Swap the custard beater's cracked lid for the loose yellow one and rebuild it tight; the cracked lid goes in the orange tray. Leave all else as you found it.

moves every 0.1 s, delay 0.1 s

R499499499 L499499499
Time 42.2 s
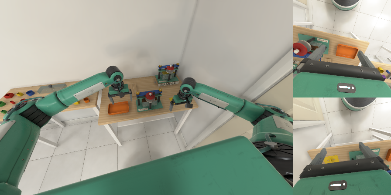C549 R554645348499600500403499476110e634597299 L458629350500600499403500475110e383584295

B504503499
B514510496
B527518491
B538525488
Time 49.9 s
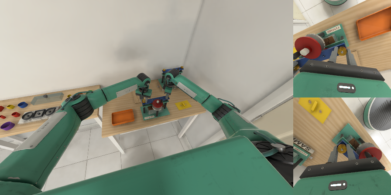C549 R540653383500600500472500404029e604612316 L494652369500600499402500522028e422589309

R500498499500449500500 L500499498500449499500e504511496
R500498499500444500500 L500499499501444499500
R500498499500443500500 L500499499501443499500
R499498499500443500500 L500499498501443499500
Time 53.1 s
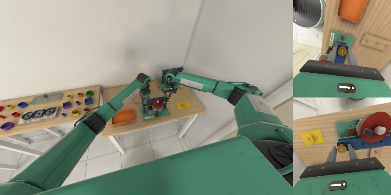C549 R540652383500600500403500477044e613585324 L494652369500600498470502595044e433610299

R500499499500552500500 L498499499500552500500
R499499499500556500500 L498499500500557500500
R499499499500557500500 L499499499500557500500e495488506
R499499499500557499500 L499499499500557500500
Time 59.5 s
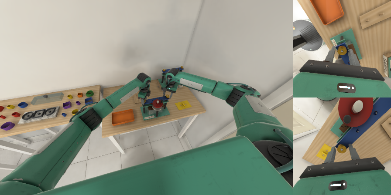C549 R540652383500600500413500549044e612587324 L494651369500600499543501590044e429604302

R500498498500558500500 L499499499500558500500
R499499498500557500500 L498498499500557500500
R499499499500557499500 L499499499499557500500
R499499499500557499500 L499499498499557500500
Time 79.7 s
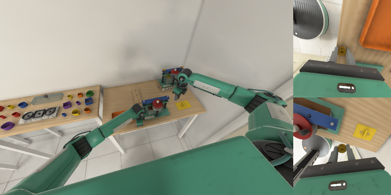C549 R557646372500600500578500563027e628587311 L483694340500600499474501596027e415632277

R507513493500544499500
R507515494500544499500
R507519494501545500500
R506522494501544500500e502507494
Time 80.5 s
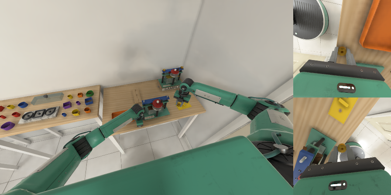C549 R563661369499600499586500449027e631593305 L483695340500600499474501596027e415632277

R503541496501540499500
R502546497500534500500
R501544497500523500500
R500536498501511500500
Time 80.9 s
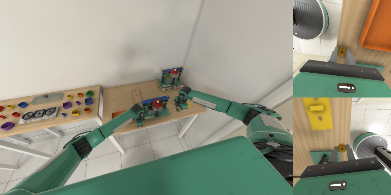C549 R565678367500600500541500409027e628601302 L483695340500600499474501596027e415632278

R500524499501504500500
R500515499 L500499498
R499510499
R499509498
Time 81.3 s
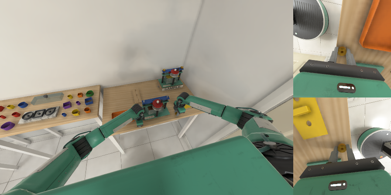C549 R565693367499600500526500404027e625607301 L483695340500600499474501596027e415632277

hold
R500501499
hold
hold
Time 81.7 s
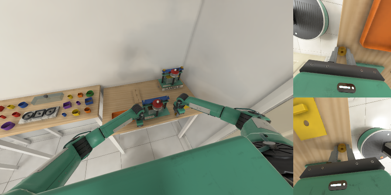C548 R565695367499600500527500404027e624608301 L484695340500600499474501596027e415632278

R500502499500500499523 L499500500501500500523
hold
L499499499
hold
hold
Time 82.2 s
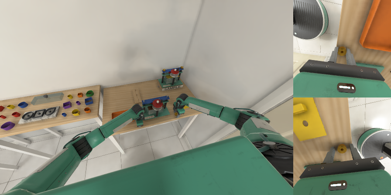C549 R565696367500600500526500404050e624608301 L483695340500600499474501596027e415632277

hold
R500493499 L500495499
R500486499 L500487499
R499474499500500500508 L500475499
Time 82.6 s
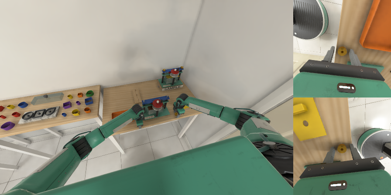C549 R565695367500600500527500404050e624608301 L483694340500600499474501596050e414632277

R498462499 L499464499
R497454503 L500455501
R495452511 L502451503
R492453517e496486515 L504449505
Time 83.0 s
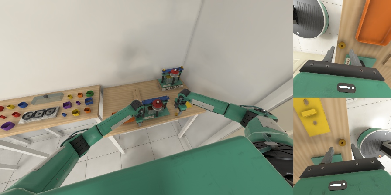C549 R565681368500600500527500404058e628602302 L483681340500600500474500596050e412629280

R491454522 L505449508
R490454524 L507450511
R490455524 L508451512
R490456523 L511455516
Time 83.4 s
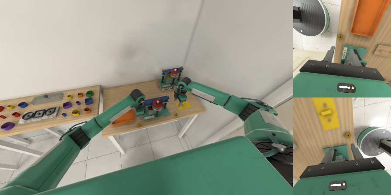C549 R562662377500600500527500404058e625597308 L486659344500600500474500597050e414622287

R491458521 L515460523
R492465518 L520468530
R494475513 L524477536
R496485507 L526485538
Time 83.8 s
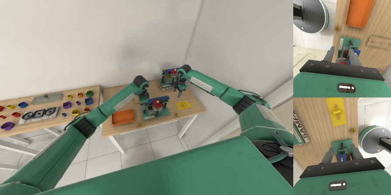C549 R558645386500600500527500404058e620593316 L492643354500600499474501597050e422612297

L524489536
L519496529
L512506520
L505514510
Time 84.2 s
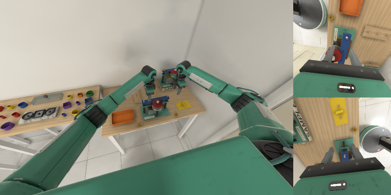C549 R557641388500600500527500404058e618592317 L501638367500600498474502597050e437601305

L501516503
L499513500
L499507499
hold
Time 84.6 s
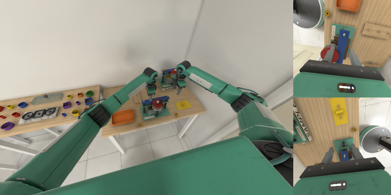C549 R557641388500600500527500404058e618592317 L504645372500600499474501597050e440601305

hold
hold
hold
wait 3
L499506498
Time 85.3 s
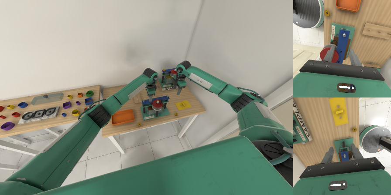C549 R557641388500600500527500404058e618592317 L504645372500600499474501597050e440601304

L499514498
L499523498
L499527498500500500500
L498529498
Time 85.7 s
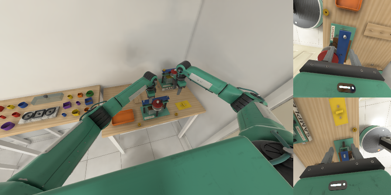C549 R557641388500600500527500404058e618592317 L504653372500600499474501597050e441603303

L498527498
L499522498
L499517497
L499509498500500500500
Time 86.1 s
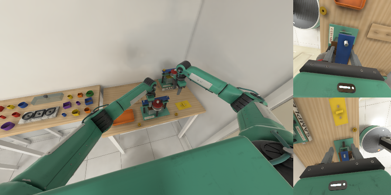C549 R557641388500600500527500404058e618592317 L504664371500600499474501597050e442607301

hold
hold
hold
L499498498500500500460
L499498498500500500460
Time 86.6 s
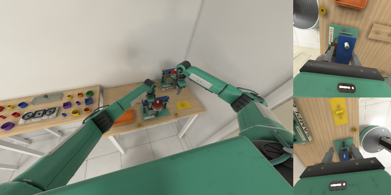C549 R557641388500600500527500404058e618592317 L504665371500600498474502597050e443608301

L499499499500500499460
L500499498500500499490
L500499498500500500490
L500499498500500500490
hold
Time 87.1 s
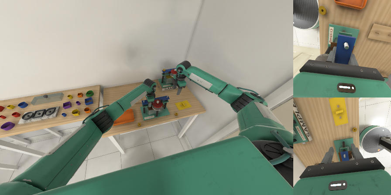C549 R557641388500600500527500404058e618592317 L504665372500600498474502596036e443607301

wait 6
L500495498
L500492498
L500488499
L500486499
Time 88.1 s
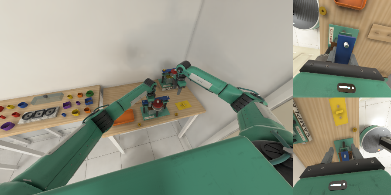C549 R557641388500600500527500404058e618592317 L504664371499600498474502596036e443607301

L499483498
L499481498e501497502
L500480499
L500478499
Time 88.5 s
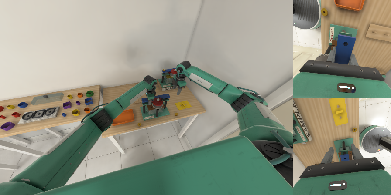C549 R557641388500600500527500404058e618592317 L504658371499600498474502596036e442606302

L500477499
L499478499
L499479498
L499479498
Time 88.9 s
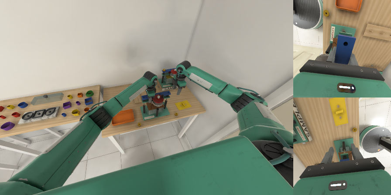C549 R557641388500600500527500404058e618592317 L504650372499600498474501597036e441603303

L497479498
R498498498 L492481497
R491499496 L483487494
R483499494 L473494491
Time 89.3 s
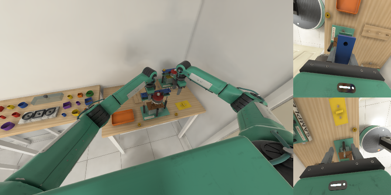C549 R557641388500600500527500404058e618592317 L502643371499600498474501597036e439601304

R472500491 L465497489
R463501489 L459497488
R459502488 L456497487499501499500
R458502488 L456497488499503499500
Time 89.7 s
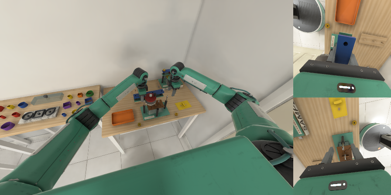C549 R544642384500600500527500404058e614595320 L486642367499600499474501597036e425605302

R458501488 L456497489500505499500
R459501488 L456496490500507499500e465506487
R460502488 L456496491500510499500e465501488
R462504489 L456495491500512499500e459489490
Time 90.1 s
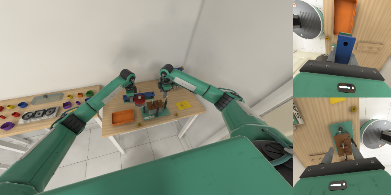C549 R527643380500600500527500404058e604598324 L468641363500600498483501599036e410607296

R471509491 L455494492500513499500e458484490
R482516494 L454494493500513499500
R492519496 L455494493500514499500
R498517498 L456494493500514499500
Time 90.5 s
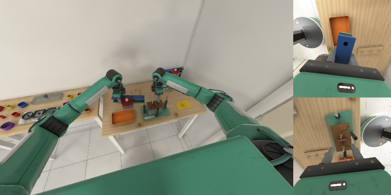C549 R517648377500600500527500404058e596602326 L449640360500600499503501600036e393603291

R500509498 L456494493499514500500
R500503498 L455494493499514500500
L455494493500514499500
L456494493500513499500
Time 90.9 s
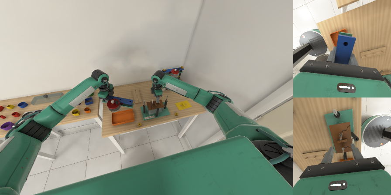C549 R517652377500600500527500404058e595604326 L430639358499600499524501597036e379600284

R500498499 L456494493500513499500
L456494493500514500500
L456494493500514500500
L456495493499514499500
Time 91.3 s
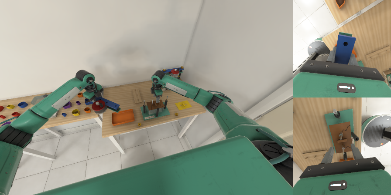C549 R517652377500600500527500404058e595604326 L412637355499600500544500590036e368596275

L455495493499514499500
L456494493499513499500
L460494493500512500500
L464495494500511500500
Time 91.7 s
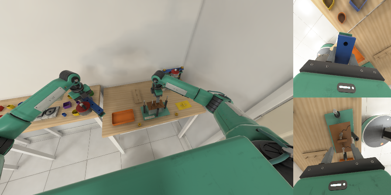C549 R517652377500600500527500404058e596604326 L393636353500600500561500579036e360592267

L474496495499509500500
L483495496499506500500
L493496497
hold
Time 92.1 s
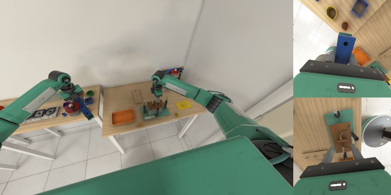C549 R517652377500600500527500404058e596604326 L383636351500600500570500571036e356589262

L501497499499500499500
hold
hold
hold
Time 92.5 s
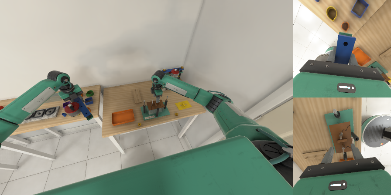C549 R517652377500600500527500404058e595604326 L382635351500600500570500571036e355589262

hold
R502499499 L502497498
L503497498
R502499499 L503497498
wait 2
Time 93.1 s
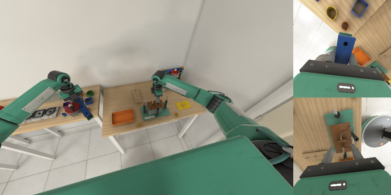C549 R517652377500600500527500404058e596604326 L383635351500600500570500571036e356589262

hold
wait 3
R501507499
R501514499
R501520498500501501500
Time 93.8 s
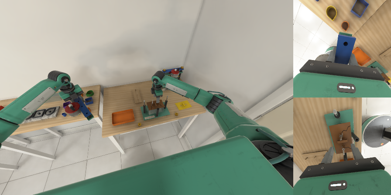C549 R517654377500600500527500404058e596604326 L383635351500600500570500571036e356589262

R501522498
R501525498
R501523499
R501520499
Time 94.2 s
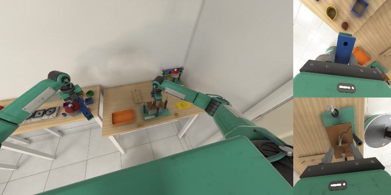C549 R517664377499600500526500403058e595608324 L383635351500600500570500571036e356589262

R501516499
R500509499
hold
hold
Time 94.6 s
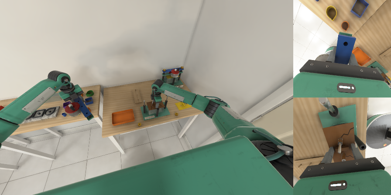C549 R517670377499600500526500403058e594610322 L383635351500600500570500571036e356589262

R501499498500500500460
R501499499500500500460
R501499499500500500460
R501499499500500500490
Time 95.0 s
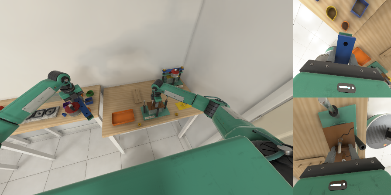C549 R517670377499600500526500403043e594611322 L383635351500600500570500571036e356589262

R501499499500500500490
R501499499500500500490
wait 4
R501491499
R501483499
R501478499
R501477499
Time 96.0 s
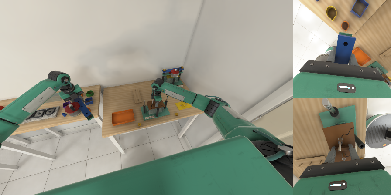C549 R517667377500600500526500403043e595609323 L383635351500600500570500571036e356589262

R501476499
R501475499
R501471499
R500467499
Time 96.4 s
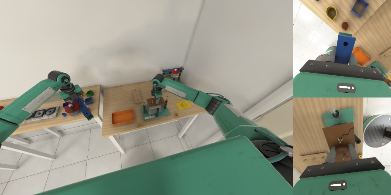C549 R517657377500600500526500403043e596606325 L383635351500600500570500571036e356589262

R495468497
R488474495
R475484492
R463492490
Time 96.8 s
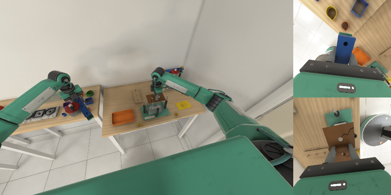C549 R515645376499600500526500403043e594602327 L383635351500600500570500571036e355589262

R454497487
R450498486
R449497486
R449498485
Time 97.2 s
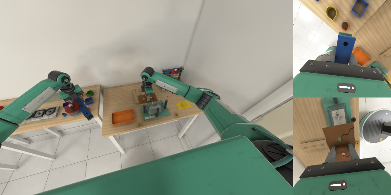C549 R499643372500600499526499403043e580604331 L383635351500600500570500571036e356589262

R450499485501500501500
R451501486
R454510487
R458521488
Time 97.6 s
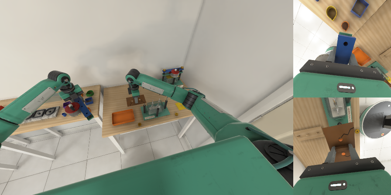C549 R477643366499600500526500403043e562605333 L383635351500600500570500571036e356589262

R465533489
R472541491
R476545492
R476545492
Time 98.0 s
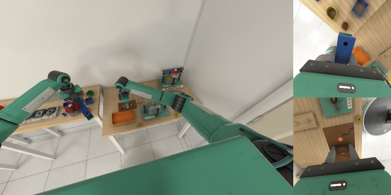C549 R459656361500600500526500403043e548609330 L383636351500600500570500571036e356589262

R477542493
R479539493
R487531495
R495520497
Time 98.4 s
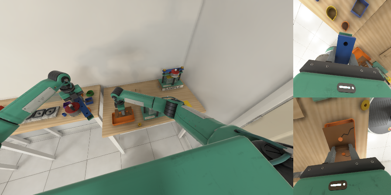C549 R449675358500600500526500403043e537614324 L383635351500600500570500571036e356589262

R500509499
R501502499
hold
hold
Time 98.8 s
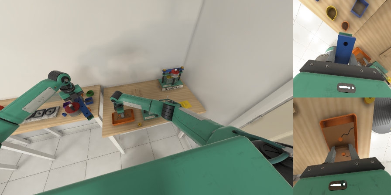C549 R447681358499600500526500403043e534615323 L383635351500600500570500571036e356589262

R501505499
R501512500
R500518499
R500520499
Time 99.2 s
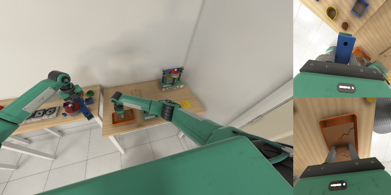C549 R446684358499600500526500403043e533616322 L383635351500600500570500571036e356589262

R500519499
R501516499500500500500
R501511499
R501508499
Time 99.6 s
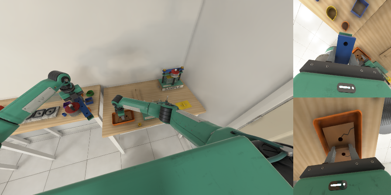C549 R446692358499600500526500403043e530617319 L383635351500600500570500571036e356589262

hold
hold
hold
R502502499500500500515
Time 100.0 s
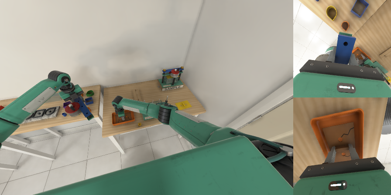C549 R446694358499600500526500403043e529618319 L383635351500600500570500571036e356589262

hold
hold
hold
R501499499
R501492499
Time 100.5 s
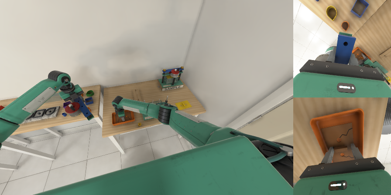C549 R446694358499600500526500403058e529618319 L383635351500600500570500571036e356589262

R501481499
R502467499
R503459499
R511461501
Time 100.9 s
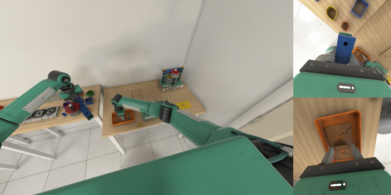C549 R446687358499600500526500403058e532616321 L383636351500600500570500571036e356589262

R520465504
R531468507
R538466508
R542465509500499500500
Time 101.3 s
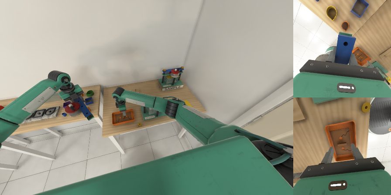C549 R453672360499600500526500403058e542613326 L383635351500600500570500571036e356589262

R541465509
R542465510
R542467509
R544470510
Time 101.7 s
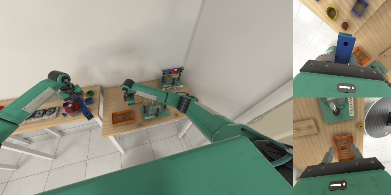C549 R470657364499600500527501404058e558609331 L383635351500600500570500571036e356589262

R546473510
R549478511
R552484511499499500500
R553490512
